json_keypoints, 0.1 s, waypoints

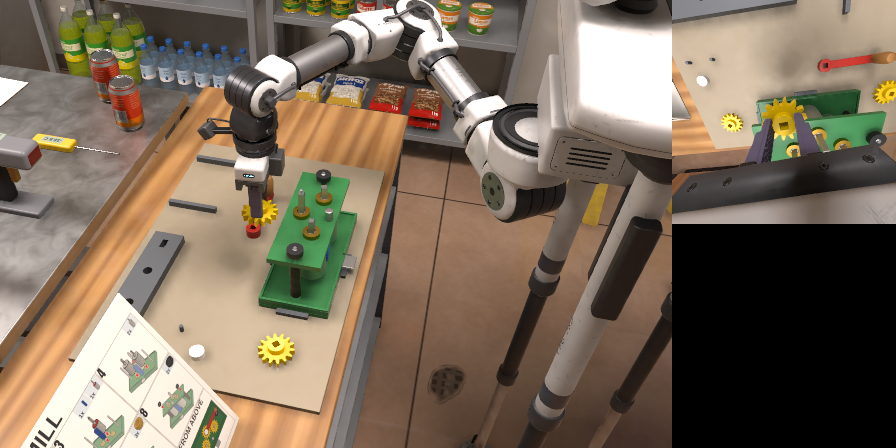R 667 33 192, 1 0 -100, 11 -99 0, 29. Base. Camera 372 836 938, 14 -72 -68, -98 -22 3
{"arm": {"points": [665.9, 32.9, 312.5, 664.0, 57.6, 192.6, 669.2, 9.2, 192.4]}, "base": [0.0, 0.0, 0.000]}

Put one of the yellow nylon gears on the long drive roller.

{"arm": {"points": [615.9, -15.8, 369.9, 614.8, -4.8, 250.0, 616.2, -25.1, 249.8]}, "base": [0.2, 0.2, 0.000]}
